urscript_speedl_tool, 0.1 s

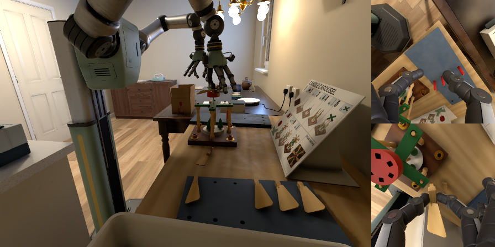R 120 114 778, 3 100 -2, 52 -3 -86, 7, tips 0 -14 145, 23 83 142, 0 12 147, -23 83 143. L 90 89 1208, 1 100 0, 84 -1 54, 30, tips 0 25 145, 23 -102 129, 0 -23 147, -23 -101 130. Base. Camera 371, -2 32 95, 100 5 0

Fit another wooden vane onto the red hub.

speedl(in_tool([0.065, -0.076, -0.047, 0.02, 0.10, -1.45]), a=5) # right
rq_move(255) # right
set_thumb([0.000, 0.000, 0.000]) # right
set_index([0.000, 0.000, 0.000]) # right
set_middle([0.000, 0.000, 0.000]) # right
set_ring([0.000, 0.000, 0.000]) # right
speedl(in_tool([0.000, 0.000, 0.000, 0.00, 0.00, 0.00]), a=5) # left
rq_move(194) # left
set_thumb([0.000, 0.000, 0.000]) # left
set_index([0.000, 0.000, 0.000]) # left
set_middle([0.000, 0.000, 0.000]) # left
set_ring([0.000, 0.000, 0.000]) # left
set_base([0.000, 0.000, 0.00])
